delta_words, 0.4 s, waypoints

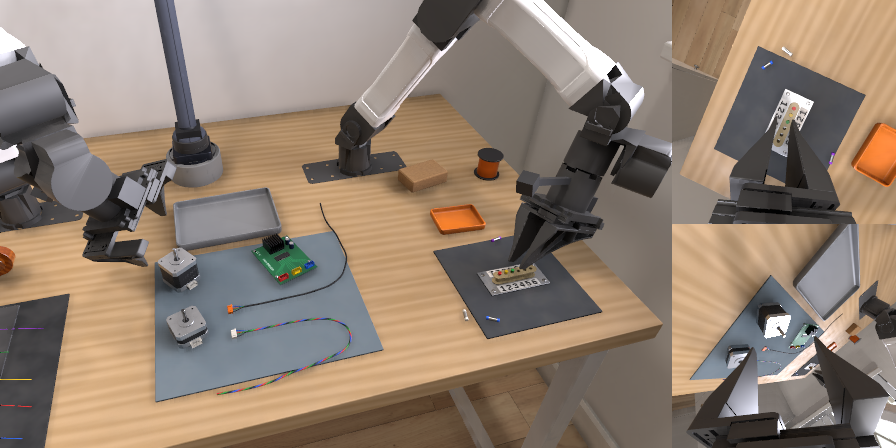R -256 465 537, 53 81 27, 19 -42 89, 75. L 266 514 546, -31 90 -32, -49 14 86, 18. Camera 1362, 0 64 77, 100 0 0

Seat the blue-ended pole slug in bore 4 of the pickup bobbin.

R right 0 L left 20 up 13 near 28 tipaway 4 cw 11 tipright 22
